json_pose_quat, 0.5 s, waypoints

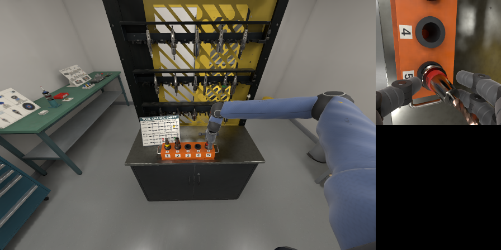R 790 -259 147, 37 -6 -93, 92 -15 37, 49, tips 0 -37 177, 15 36 178, -15 35 178. Base. Camera 143 -18 844, 78 -10 -62, -13 -99 0
{"arm": {"position": [0.790, -0.259, 0.147], "rotation": [0.143, 0.748, 0.637, 0.123], "gripper": 0.049, "thumb": [0.000, -0.037, 0.177], "index": [0.015, 0.036, 0.178], "middle": [-0.015, 0.035, 0.178]}, "base": [0.000, 0.000, 0.000]}

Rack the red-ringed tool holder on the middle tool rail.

{"arm": {"position": [0.789, -0.260, 0.124], "rotation": [0.143, 0.750, 0.633, 0.123], "gripper": 0.048, "thumb": [0.000, -0.036, 0.177], "index": [0.015, 0.035, 0.178], "middle": [-0.015, 0.034, 0.178]}}
